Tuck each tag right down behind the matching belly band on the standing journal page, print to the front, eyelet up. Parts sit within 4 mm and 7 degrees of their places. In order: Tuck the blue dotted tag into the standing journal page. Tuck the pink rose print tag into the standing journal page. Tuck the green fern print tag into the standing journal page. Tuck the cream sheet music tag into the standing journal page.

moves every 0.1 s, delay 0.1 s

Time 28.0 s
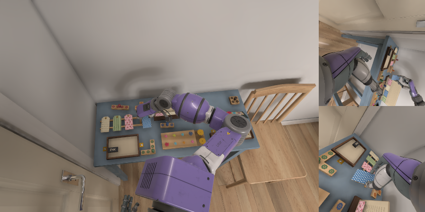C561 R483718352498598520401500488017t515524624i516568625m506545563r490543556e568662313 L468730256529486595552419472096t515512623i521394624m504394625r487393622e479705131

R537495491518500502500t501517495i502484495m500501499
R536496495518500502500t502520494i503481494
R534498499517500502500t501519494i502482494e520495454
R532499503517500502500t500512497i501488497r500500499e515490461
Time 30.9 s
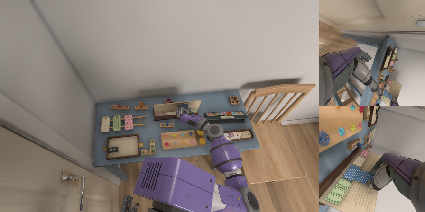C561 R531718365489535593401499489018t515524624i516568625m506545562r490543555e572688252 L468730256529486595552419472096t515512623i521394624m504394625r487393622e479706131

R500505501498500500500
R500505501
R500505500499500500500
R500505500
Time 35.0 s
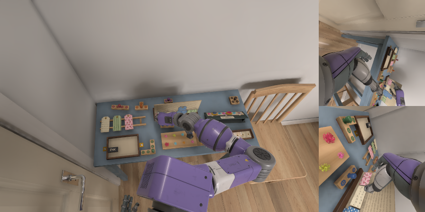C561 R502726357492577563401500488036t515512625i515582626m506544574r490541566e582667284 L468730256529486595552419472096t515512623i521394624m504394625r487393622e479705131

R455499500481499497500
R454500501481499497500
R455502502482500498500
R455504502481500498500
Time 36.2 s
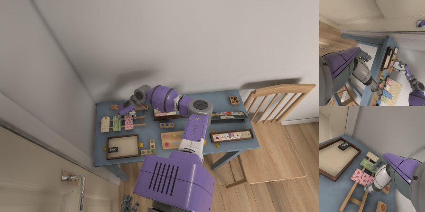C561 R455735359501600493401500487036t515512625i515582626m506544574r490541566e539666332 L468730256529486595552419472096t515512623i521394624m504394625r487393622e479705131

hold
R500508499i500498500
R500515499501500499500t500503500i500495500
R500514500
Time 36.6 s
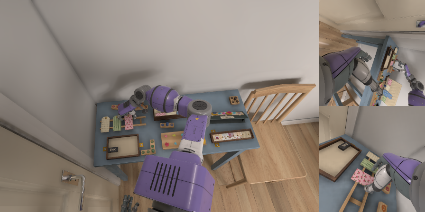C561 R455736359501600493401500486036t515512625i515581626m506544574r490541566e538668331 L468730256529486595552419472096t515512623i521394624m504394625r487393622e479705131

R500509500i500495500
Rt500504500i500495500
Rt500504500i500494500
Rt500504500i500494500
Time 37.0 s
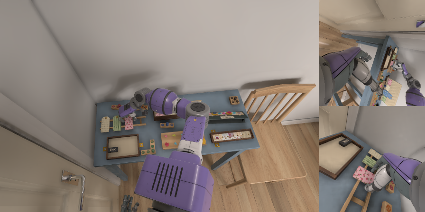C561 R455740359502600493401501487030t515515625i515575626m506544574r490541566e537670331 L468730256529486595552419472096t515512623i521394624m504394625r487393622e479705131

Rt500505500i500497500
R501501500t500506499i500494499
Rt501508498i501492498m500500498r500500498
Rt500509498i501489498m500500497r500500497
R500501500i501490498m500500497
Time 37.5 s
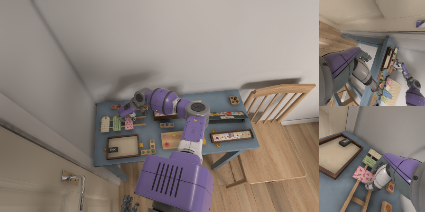C561 R455740359501600494401501487022t515521624i515570625m506544573r490541565e537670331 L468730256529486595552419472096t515512623i521394624m504394625r487393622e479705131

Rt500506499m500500497r500500498
Rt500507499i500493498r500500498
Rt501508499i501491498m500500498r500501498
Rt500509499i501490498m500500498r500501498
Rt501510498i502489497m500500498r500501498
Rt501511498i502488497m500500498r500500498
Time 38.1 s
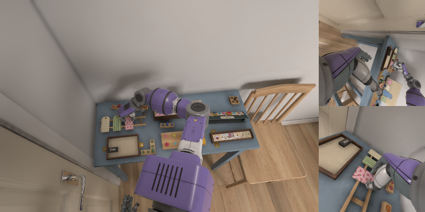C561 R455740359501600494401501487018t515523624i516567625m507544568r490542561e537670331 L468730256529486595552419472096t515512623i521394624m504394625r487393622e479705131

R501501500t501513497i502487496m500500498r500500498
R501496500502500500500
R502488499505500501500t501515496i502485495m500500498r500501498
R506475498510500502500t501516496i502484495e522487496
R513466498515500502500t501517496i502483495m500501498e531492489
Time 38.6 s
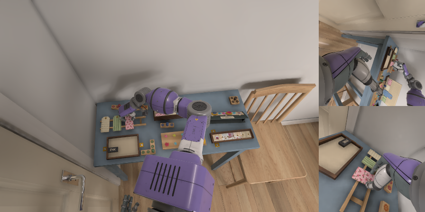C561 R456738359501600497401501487018t516523624i516567625m507544566r490542558e539667331 L468730256529486595552419472096t515512623i521394624m504394625r487393622e479705131

R521466497518500502500t501519495i502482494r500500499e538499480
R526471495518501502500
R531474493519501502500
R533478491518501502500
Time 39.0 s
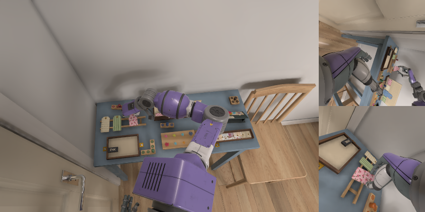C561 R464723358498597523401501487018t515523624i516566625m507545564r490542557e555666323 L468730256529486595552419472096t515512623i521394624m504394625r487393622e479706131

R533479488518500502500
R533480487518500502500i502481494m500500499r500501499
R536483489518501502500
R541488492518501502500
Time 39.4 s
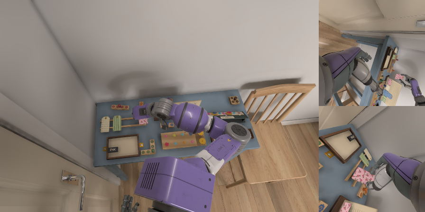C561 R478713354495587549401501488018t515523624i516566625m507545564r490543557e571669304 L468730256529486595552419472096t515512623i521394624m504394625r487393622e479706131

R544500499516500502500
R544511506514500502500
R532513509512501501500
R517509509509501501500
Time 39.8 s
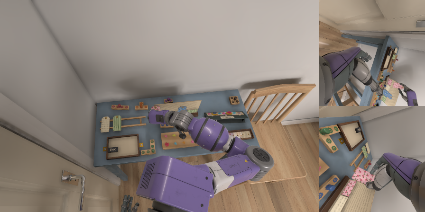C561 R497711354493572569401500489018t515523624i516566625m507545563r490543556e583666282 L468730256529486595552419472096t515512623i521394624m504394625r487393622e479706131

R506505510
R500502512501500500500
R498501512
R499500508
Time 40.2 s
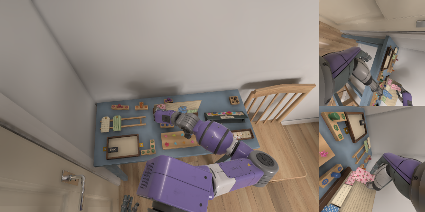C561 R501714359493566575401500490018t515523624i516566625m507545563r490543556e583665280 L468730256529486595552419472096t515512623i521394624m504394625r487393622e479706131

R500500505
R500500503501500500500
R500501500507500501500
R500503497513500501500
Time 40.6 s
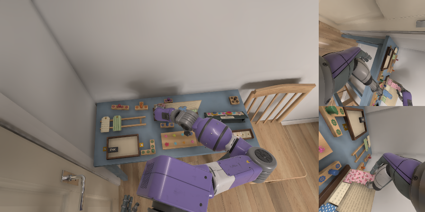C561 R501714361493565575401501490018t515523624i516566625m507545563r490543556e583665282 L468730256529486595552419472096t515512623i521394624m504394625r487393622e479706131

R500504495516500502500
R500504494516500502500
R501504495516500502500
R500503496515500502500
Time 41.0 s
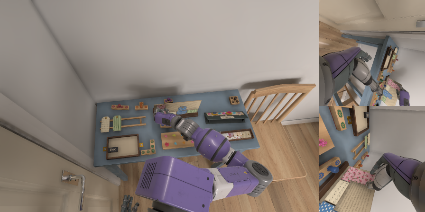C561 R501715360491547588401501490018t515523624i516566625m507545563r490543556e581675271 L468730256529486595552419472096t515512623i521394624m504394625r487393622e479706131

R500502497509500501500
hold
hold
hold
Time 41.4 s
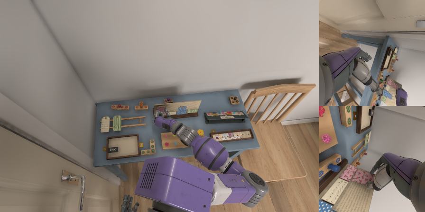C561 R501715359491534594401500490018t515523624i516566625m507545563r490543556e578679265 L468730256529486595552419472096t515512623i521394624m504394625r487393622e479706131

R500501501500500501500
R500501503501500502500
R500501504
R499502503499500501500
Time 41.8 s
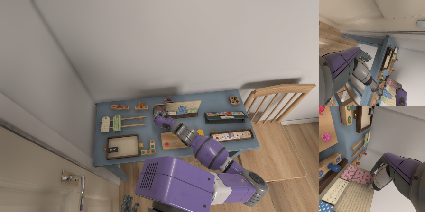C561 R501715360490533594401499490018t515523624i516566625m507545563r490543556e578679265 L468730256529486595552419472096t515512623i521394624m504394625r487393622e479706131

R499503502
R500504502499500500500
R500504501499500500500
R500504501498500500500
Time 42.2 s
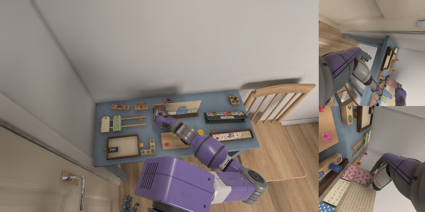C561 R501717361490535593401498490018t515523624i516566625m507545563r490543556e578680267 L468730256529486595552419472096t515512623i521394624m504394625r487393622e479706131

R500505501498500500500
R500505501498500499500
R500505501
R500505500498500500500
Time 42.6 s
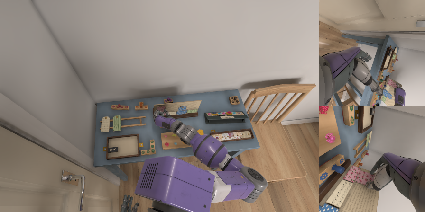C561 R501719361490537592401498490018t515523624i516566625m507545563r490543556e578679268 L468730256529486595552419472096t515512623i521394624m504394625r487393622e479706131

R500505500
R500505500499500500500
R500505500499500500500
R500505500
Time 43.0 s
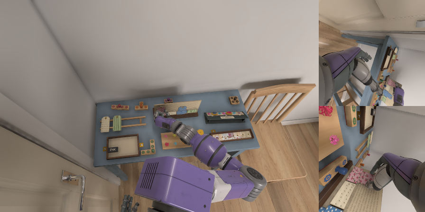C561 R501721361490539591401498490018t515523624i516566625m507545563r490543556e578680269 L468730256529486595552419472096t515512623i521394624m504394625r487393622e479706131

R500505501499500500500
R500505501
R500505500499500500500
R500505500
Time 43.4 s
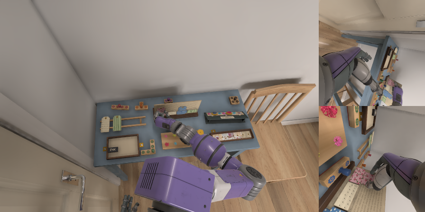C561 R501723361490540591401498490018t515523624i516566625m507545563r490543556e578680270 L468730256529486595552419472096t515512623i521394624m504394625r487393622e479706131

R500505500
R500506500
R500506500
R500506500
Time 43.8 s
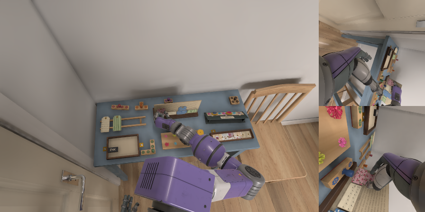C561 R501726362490541591401498490018t515523624i516566625m507545563r490543556e577680270 L468730256529486595552419472096t515512623i521394624m504394625r487393622e479706131

R500505500
R500505499
R500504499
hold
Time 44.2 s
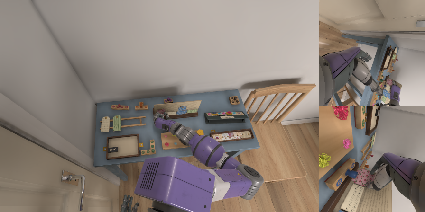C561 R501728362490541591401498490018t515523624i516566625m507545563r490543556e577681270 L468730256529486595552419472096t515512623i521394624m504394625r487393622e479706131

hold
R500500500
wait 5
Ri502482494
Rt501511497i501490497m500499502r500499502
Rt501498500i500505500m500500506r500499505
Rt501490500i500514500m500497509r500496508
Rt500488500i499516500m500499508r500498507
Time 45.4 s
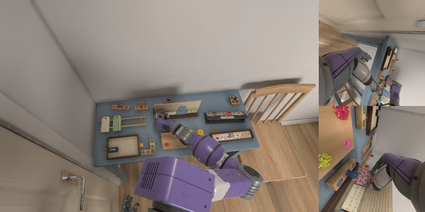C561 R501728362490541591401498490018t515523624i516568625m507544567r490542559e577681271 L468730256529486595552419472096t515512623i521394624m504394625r487393622e479706131

Rt500490500i499515500m499500506r500499505
Rt500496500i500505500r500500503
Ri500500501
R501499499499500500500i500498500
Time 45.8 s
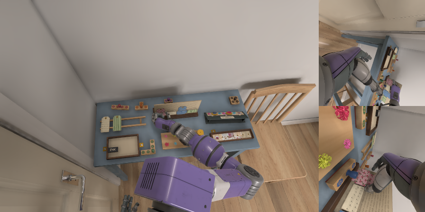C561 R501728362490541591401498490037t515512624i515584625m506544574r490540566e577681271 L468730256529486595552419472096t515512623i521394624m504394625r487393622e479706131

R500499497497500499500i500498500
R498498495493500499500
R493495493487500499500
R486493493483500498500
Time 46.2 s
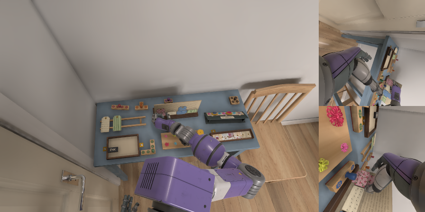C561 R500728360491548587400498490036t515512624i515581625m506544575r490540566e578680271 L468730256529486595552419472096t515512623i521394624m504394625r487393622e479706131

R479494494481500498500
R475495497481500498500
R471497499481500498500
R470498500481500498500
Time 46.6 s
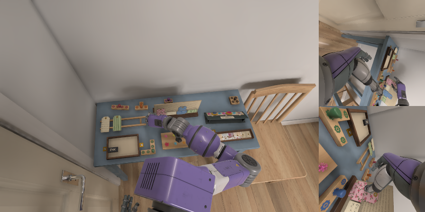C561 R491726357492571570400498491036t515512624i515581625m506544575r490540566e576679281 L468730256529486595552419472096t515512623i521394624m504394625r487393622e479706131

R469500500480499498500
R468501501481499498500
R467502502481500498500
R468503502481500498500e471498539
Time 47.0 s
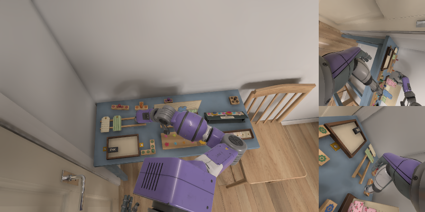C561 R477727357494588547400499491036t515512624i515581625m506544575r490540566e568679300 L468730256529486595552419472096t515512623i521394624m504394625r487393622e479706131

R468503502481500498500
R468504503481500498500
R468504503481500498500
R467504504481500498500
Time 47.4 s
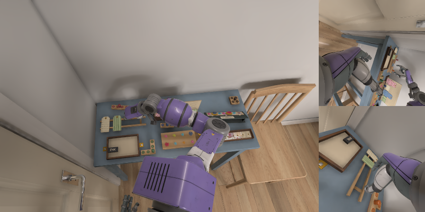C561 R463729357498598519400499491036t515512624i515581625m506544575r490540566e555677316 L468730256529486595552419472096t515512623i521394624m504394625r487393622e479706131

R468504504481500498500
R468505504481500498500
R471506504481500498500
R472506505481500499500
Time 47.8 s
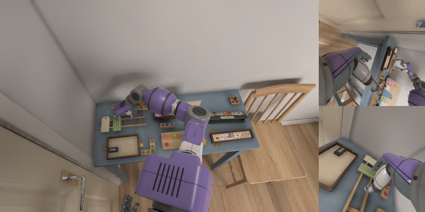C561 R449731357501599490400501491036t515512624i515581625m506544575r490540566e537674329 L468730256529486595552419472096t515512623i521394624m504394625r487393622e479706131

R475507504481500499500
R480508503482500498500
R487507502486500499500
R494504501492500499500
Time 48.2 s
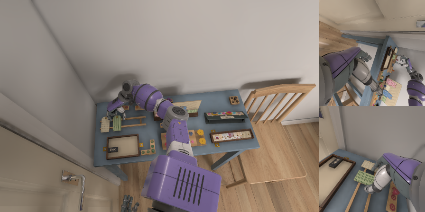C561 R440734358504593462400500491036t515512624i515581625m506544575r490540566e516679331 L468730256529486595552419472096t515512623i521394624m504394625r487393622e479706131

R498502501496500499500
hold
hold
R500501500
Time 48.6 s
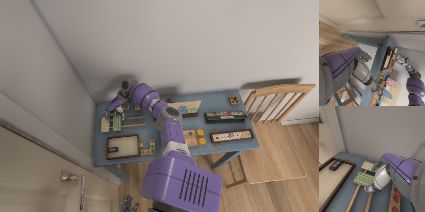C561 R439735358505590457400500490036t515512624i515581625m506544575r490540566e509679331 L468730256529486595552419472096t515512623i521394624m504394625r487393622e479706131

R500507501501500501500t500505500i500495500
R500514501
R500513500i500495500
R500508500t500504500i500495500
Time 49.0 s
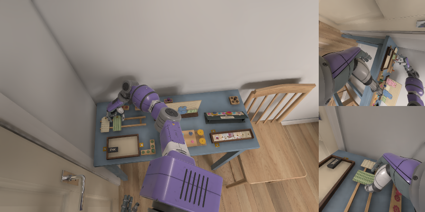C561 R439739358504591458400500490030t515516624i515577625m506544575r490540566e508680330 L468730256529486595552419472096t515512623i521394624m504394625r487393622e479706131

R500504500t500504500i500495500
Ri500495500
Rt500504500i500495500
Ri500496499
Rt500507499i500493499m500500498r500501498
Rt500508499i501492499m501500497r500500497
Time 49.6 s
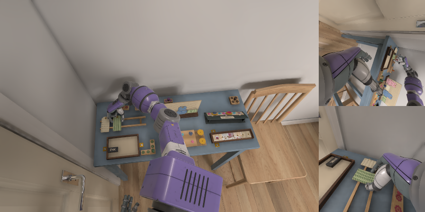C561 R439740358504591458400500490024t515519624i515572626m506544574r490540566e507681330 L468730256529486595552419472096t515512623i521394624m504394625r487393622e479706131

hold
Rt500507499i501492499m500500497r500500497
Rt499506499i500492498m500500497
Rt500508499m500500497r500501498
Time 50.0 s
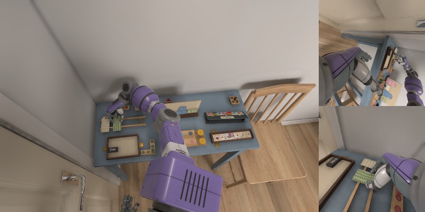C561 R439740358504591458400500490017t516524624i516568625m507544571r490540563e507681330 L468730256529486595552419472096t515512623i521394624m504394625r487393622e479706131

Rt500509498i501490497m500500497r500501498
Rt500510498i501489497r500501498
Rt500511497i501488497r500501498
Rt500512497i501487496m500501499
R501501500t500514497i502486496m500501498r500500499
R502498501503500500500
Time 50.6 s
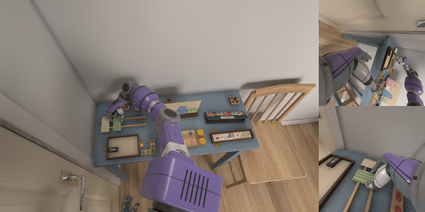C561 R439740358504591458400500490017t516524624i515568625m506544567r490542559e507681330 L468730256529486595552419472096t515512623i521394624m504394625r487393622e479706131

R504492500506500500500t501516496i503484495m500500498r500500498
R514480499510500501500t500512497i501487497m500500498r500501498
R525470495514500502500t500507498i500493498r500501498e559485504
R530467492516500503500t500509498i500491498e560488496
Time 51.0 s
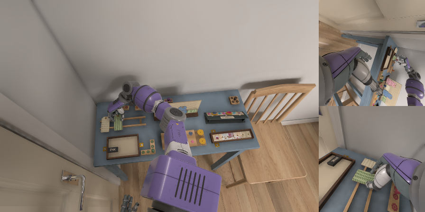C561 R442736358504594466400501490017t516524624i516568625m506545564r490542557e517679331 L468730256529486595552419472096t515512623i521394624m504394625r487393622e479706131

R533469492516500502500t501511497i502488497m500500499e555492489
R535475493516500502500t501514497i502486496r500500499e550496484
R536481492517499502500t501516496i503484495e546501478
R537485492518499501500t501518495i502482494
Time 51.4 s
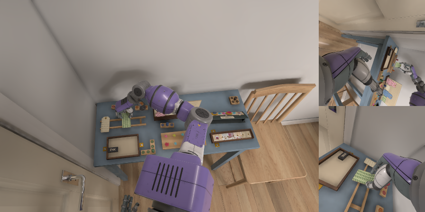C561 R456723356500600491400499490017t516524624i515567625m506545563r490543556e542675326 L468730256529486595551419472096t515512623i521394624m504394625r487393622e479706131

R538489492518500501500t501519495i503481494
R540493492518500501500
R543495492518500501500
R546497493518500502500
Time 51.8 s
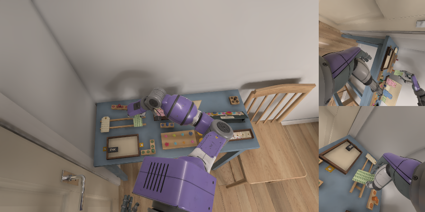C561 R472717353498598519401500490017t515524624i516567625m506545563r490543556e559678311 L468730256529486595552419472096t515512623i521394624m504394625r487393622e479706131

R549498494518499502500
R553499495518499501500
R552499497517500501500t501517496i501484495
R553500499517500502500t501515496i501486496
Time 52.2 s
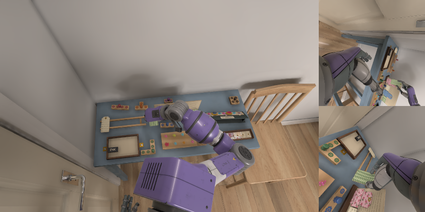C561 R494716351495589546401500489017t515524624i516567625m506545563r490543556e574679287 L468730256529486595552419472096t515512623i521394624m504394625r487393622e479706131

R554500501517500502500t501513497i501488497
R554500504517500501500t500507498i501493498m500501499r500501500
R552500507517500501500e498502456
R551501510518500502500t500508498i501492498e490512464
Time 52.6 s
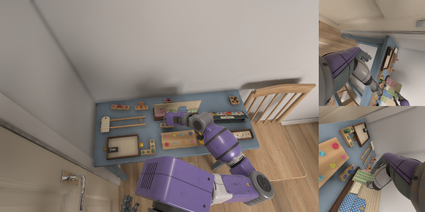C561 R517715352493574567401500489017t515524624i515567625m506545563r490543556e580676262 L468730256529486595552419472096t515512623i521394624m504394625r487393622e479706131

R550502512518499502500e485519474
R545503516518499501500t501511498i502490498m500500501e482524486
R537503519519500501500t500509498i501492498e481526497
R527503518517500501500t500507499i501493499e481525503
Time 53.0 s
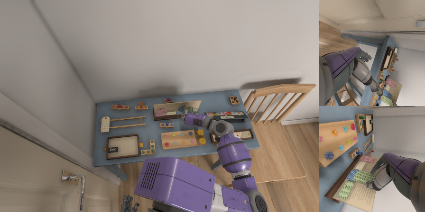C561 R539714358490554584401500489018t515524624i515567625m506546562r490544556e574683250 L468730256529486595552419472096t515512623i521394624m504394625r487393622e479706131

R513503513512500501500t501508499i501492498e483521505
R504502507507500500500t501507499i501493498e488513503
R501501503
hold
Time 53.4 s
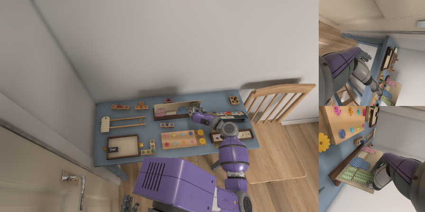C561 R546715364489537592401500488018t516524624i516567625m506546563r490544556e567692252 L468730256529486595552419472096t515512623i521394624m504394625r487393622e479705131

R500500500500501500500
hold
hold
R499500501
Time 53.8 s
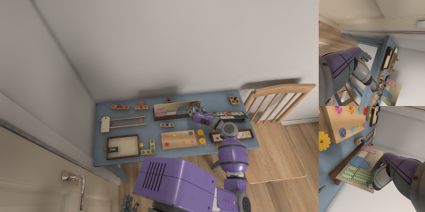C561 R546715364490536593401501489018t516524624i516567625m506546563r490544556e567692252 L468730256529486595552419472096t515512623i521394624m504394625r487393622e479705131

R499500502
R499500503500500501500
R499501503
R499501502
